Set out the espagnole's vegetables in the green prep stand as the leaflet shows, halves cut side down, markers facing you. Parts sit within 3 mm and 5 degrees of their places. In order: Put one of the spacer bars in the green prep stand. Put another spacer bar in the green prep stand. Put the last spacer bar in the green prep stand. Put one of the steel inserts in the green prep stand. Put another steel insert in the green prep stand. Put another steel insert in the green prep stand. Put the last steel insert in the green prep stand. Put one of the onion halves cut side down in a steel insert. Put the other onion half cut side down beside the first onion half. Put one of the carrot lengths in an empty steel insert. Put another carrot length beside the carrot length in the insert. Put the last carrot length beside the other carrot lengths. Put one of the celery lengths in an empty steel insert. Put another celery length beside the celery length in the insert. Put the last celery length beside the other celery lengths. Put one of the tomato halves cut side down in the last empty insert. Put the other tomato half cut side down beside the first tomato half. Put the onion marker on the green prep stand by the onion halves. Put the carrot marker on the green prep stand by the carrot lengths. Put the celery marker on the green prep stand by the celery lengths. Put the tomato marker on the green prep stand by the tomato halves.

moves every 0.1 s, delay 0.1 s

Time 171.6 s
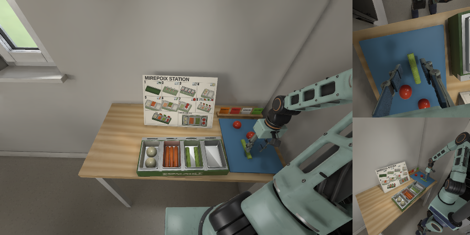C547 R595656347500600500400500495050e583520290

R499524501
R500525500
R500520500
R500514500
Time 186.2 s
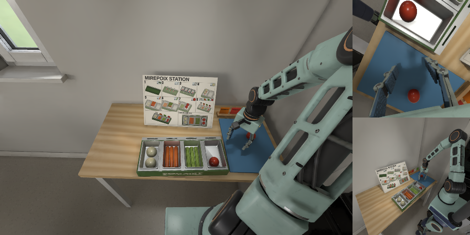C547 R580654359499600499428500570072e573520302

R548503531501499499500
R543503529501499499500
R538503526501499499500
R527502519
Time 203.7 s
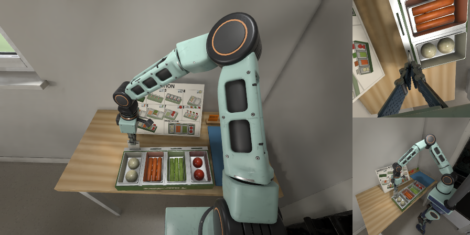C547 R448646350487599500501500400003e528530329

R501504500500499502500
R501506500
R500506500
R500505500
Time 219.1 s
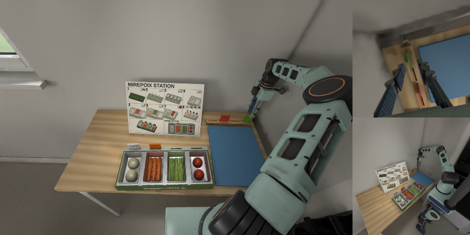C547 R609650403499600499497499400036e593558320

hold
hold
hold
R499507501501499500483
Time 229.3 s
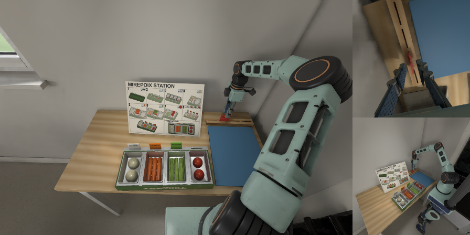C547 R574654405500600500497500400023e582549325

R500514500
R500511500
R500506500501500499500e503504500
Re503502499
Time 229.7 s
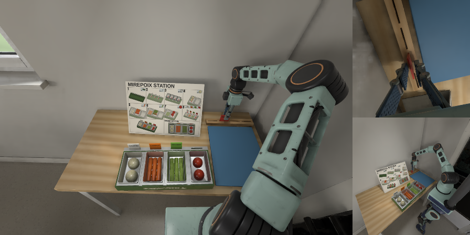C547 R574660405500600500498500400019e582552326

R500500500500500500500
hold
R500500500500500500481
hold
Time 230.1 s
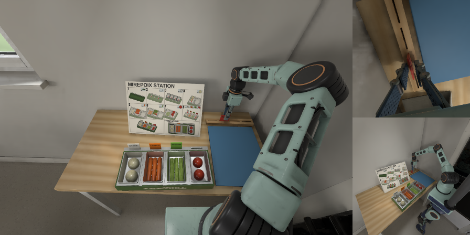C547 R574660405500600500498500400019e583553326

hold
hold
hold
R500500500
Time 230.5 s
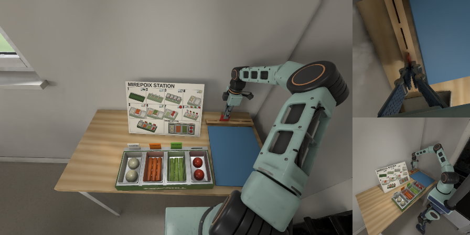C547 R574660405500600500498500400003e583553326

hold
hold
R500493500
R500486500
R497482497
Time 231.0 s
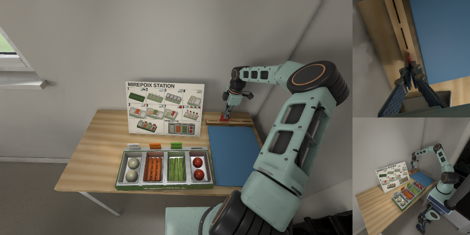C547 R574659405500600500498500400003e583552326

R493483491
R483485481500500501500
R474486471500499502500
R468488463499499503500
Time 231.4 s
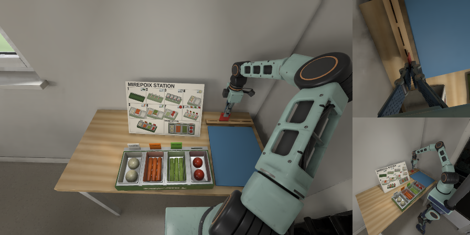C547 R569651399500600501498501400003e581541319

R464490459499499504500
R463492458499499504500
R462491458499499504500
R463491458499499504500e496479478
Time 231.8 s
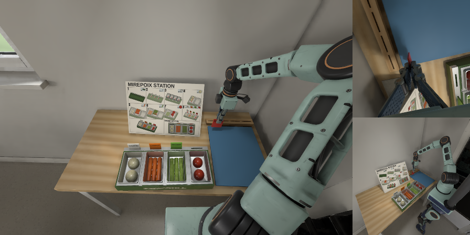C547 R555648383496600501499501400003e579531311

R463491458499498505500e495480478
R463492458499498505500e491480479
R463492459499499504500e489481480
R467496464499499503500
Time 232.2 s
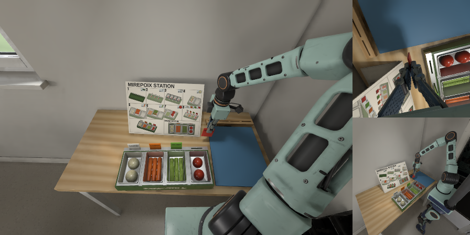C547 R539644364490600501501501400003e575521301

R474501471
R484507483
R492510493
R498507498499500501500
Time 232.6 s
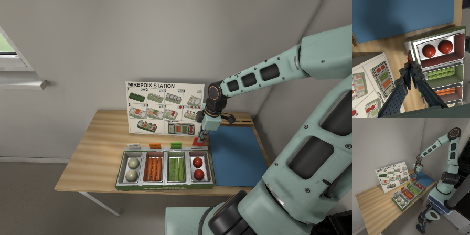C547 R528645352488599500502500400003e571516298

hold
R500500500
hold
hold
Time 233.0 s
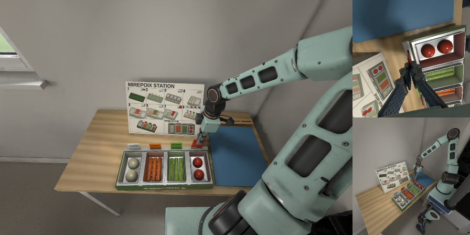C547 R527646351488599499502500400003e571517298

hold
R500501500
R501503501
R501505501
R501506501
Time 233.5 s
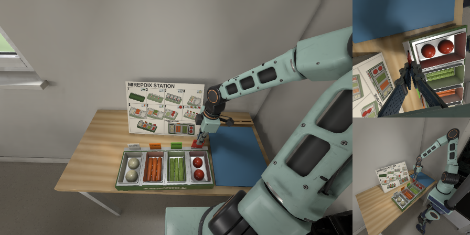C547 R527647351488599499502500400003e571517299

R501505500
R501503500501500500500
R501502500501500499500
R499502500500500495500
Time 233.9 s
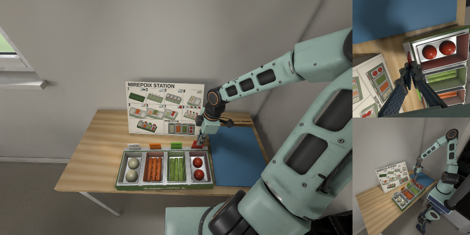C547 R528649352488599500502501400003e571518300

R497503499500500492500
R496503500500500492500
R497503500500500493500
R499504500
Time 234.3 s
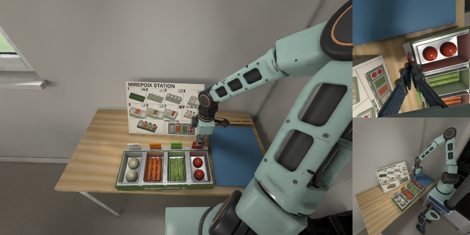C547 R527651352498600500502500400003e564516303

R500505500
R500505499
R500505500
R500504500
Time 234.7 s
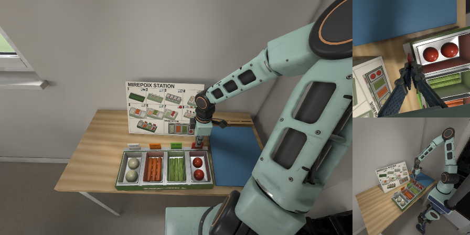C547 R526653352500600501502501400003e561517306

R500502500
hold
hold
R500501500500500500518
hold
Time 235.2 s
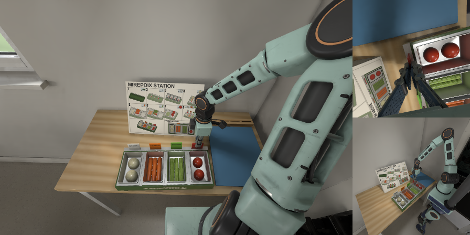C547 R526653352500600501502501400002e561517306

hold
hold
hold
hold
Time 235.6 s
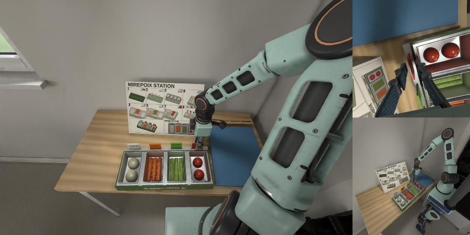C547 R526654352500600501502501400024e561517307

R500497500
R500489500
R499482499
R495479497
R488481493500501500540
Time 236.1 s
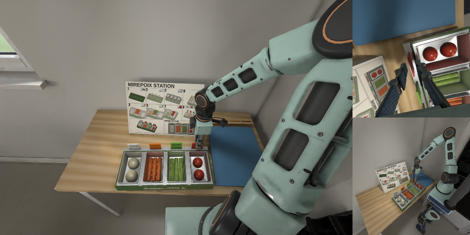C547 R526649351500600501502501400024e561515303

R475485486499500500540
R464488478499500500540
R456490474500500500540
R453492472500500500537e478493495
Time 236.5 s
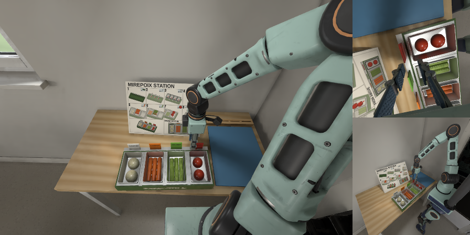C547 R516642345500600500502500400043e554510297

R457493475
R463495478
R474496484
R483498490
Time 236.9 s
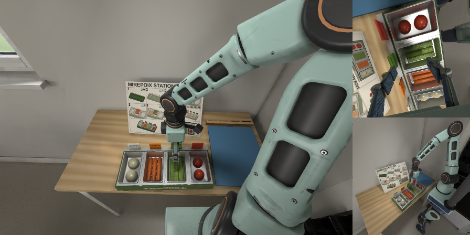C547 R497639334501600501502501400080e545507295

R492499496
hold
hold
hold
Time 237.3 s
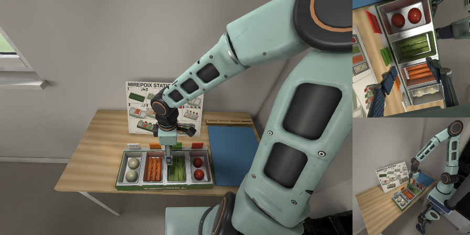C547 R492638331500600501502501400080e543506295

R500489502500500500520
R500476504
R500466505
R500462505
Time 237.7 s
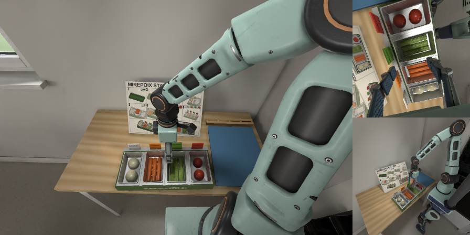C547 R492633332500600501502501400087e543505290

R500466505
R500477503e497496483
R500488501e500499493
Re500499498
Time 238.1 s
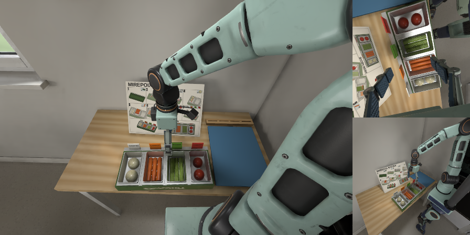C547 R492619334500600501502501400100e541501279

hold
hold
hold
hold
